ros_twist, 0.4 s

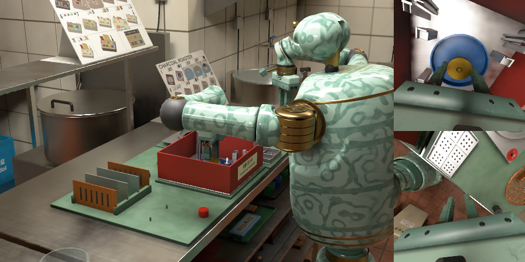R 380 -297 1037, 0 -1 -100, 87 -49 0, 25. L 465 45 919, 0 0 -100, 21 -98 0, 55. Base. Camera -457 1361 1567, 57 -76 -32, -80 -60 -1

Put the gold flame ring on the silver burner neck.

right_twist: {linear: {x: 0.000, y: 0.000, z: 0.000}, angular: {x: 0.00, y: 0.00, z: 0.00}}
right_gripper: {position: 0.025}
left_twist: {linear: {x: -0.001, y: 0.000, z: -0.021}, angular: {x: 0.00, y: 0.00, z: 0.00}}
left_gripper: {position: 0.047}
cmd_vel: {linear: {x: 0.000, y: 0.000}, angular: {z: 0.000}}
